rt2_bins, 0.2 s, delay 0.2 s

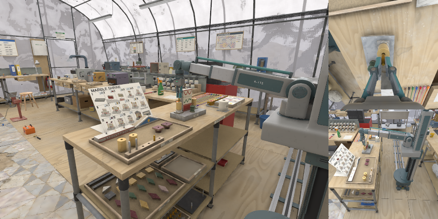R 766 28 1034, 0 0 -100, 100 -8 0, 9. Base. Camera -16 1086 1294, 64 -72 -27, -75 -66 0

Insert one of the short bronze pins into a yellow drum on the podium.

0 128 128 124 128 128 128 255 128 128 128
